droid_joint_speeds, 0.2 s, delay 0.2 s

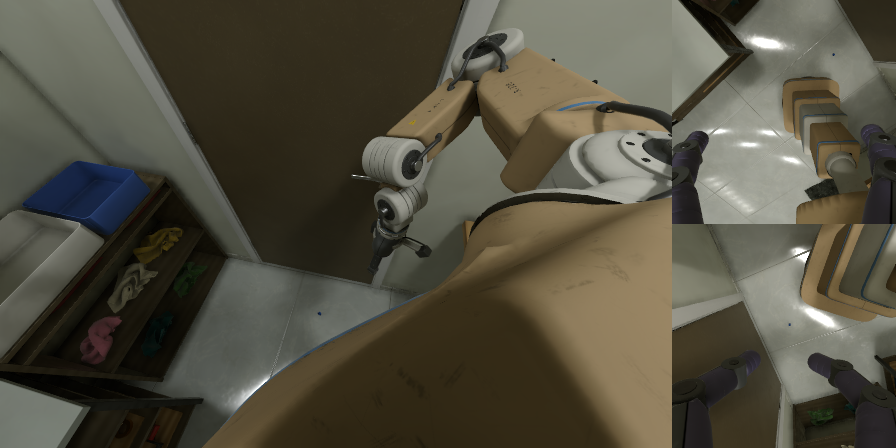R joints 85 50 -119 140 -73 -27 73, 207 -309 1038, 1 -4 -100, -25 97 -4, 40, tips 0 -28 146, 0 28 146. L joints 152 10 -138 83 -72 63 -124, 393 231 1414, 0 0 -100, 0 -100 0, 126, tips 0 75 146, 0 -74 147. Torso joints 727. Base. Head -40 55. Camera 69 -44 1585, 44 -37 -82, -64 -77 0

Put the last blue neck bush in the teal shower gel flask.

[0.00, 0.00, 0.00, -0.01, 0.00, 0.01, 0.00, 0.68, 0.000, 0.000, 0.000, 0.000, 0.000, 0.000, -0.01, 0.00, -0.01, -0.01, 0.00, 0.00, -0.01, 0.00, 0.000, 0.000, 0.000, 0.000, 0.000, 0.000, 0.000, -0.002, 0.006, 0.05, 0.00, 0.00]
